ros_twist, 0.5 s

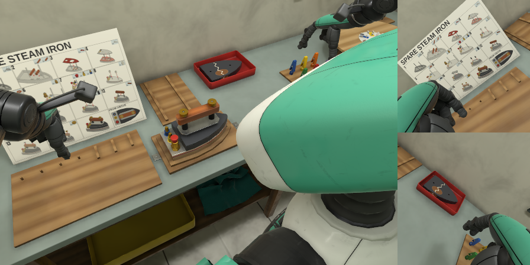R 381 -419 242, 1 0 -100, 98 -20 1, 96, tips 15 -12 123, 24 106 124, 6 106 125, -10 40 66, -21 39 59. L 515 247 241, 0 0 -100, -98 22 0, 20, tips 15 -22 124, 15 -71 125, 6 -44 74, -10 -40 66, -21 -39 60. Base. Camera 73 240 655, 53 -40 -75, -63 -78 -2

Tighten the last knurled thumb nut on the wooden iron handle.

right_twist: {linear: {x: 0.000, y: 0.000, z: 0.000}, angular: {x: 0.00, y: 0.00, z: 0.00}}
right_gripper: {position: 0.096}
right_thumb: {thumb_x: 0.000, thumb_y: 0.000, thumb_z: 0.000}
right_index: {index_x: 0.000, index_y: 0.000, index_z: 0.000}
right_middle: {middle_x: 0.000, middle_y: 0.000, middle_z: 0.000}
right_ring: {ring_x: 0.000, ring_y: 0.000, ring_z: 0.000}
right_little: {little_x: 0.000, little_y: 0.000, little_z: 0.000}
left_twist: {linear: {x: 0.000, y: 0.007, z: 0.000}, angular: {x: 0.00, y: -0.01, z: 0.03}}
left_gripper: {position: 0.020}
left_thumb: {thumb_x: 0.000, thumb_y: 0.000, thumb_z: 0.000}
left_index: {index_x: 0.000, index_y: 0.000, index_z: 0.000}
left_middle: {middle_x: 0.000, middle_y: 0.000, middle_z: 0.000}
left_ring: {ring_x: 0.000, ring_y: 0.000, ring_z: 0.000}
left_little: {little_x: 0.000, little_y: 0.000, little_z: 0.000}
cmd_vel: {linear: {x: 0.000, y: 0.000}, angular: {z: 0.000}}
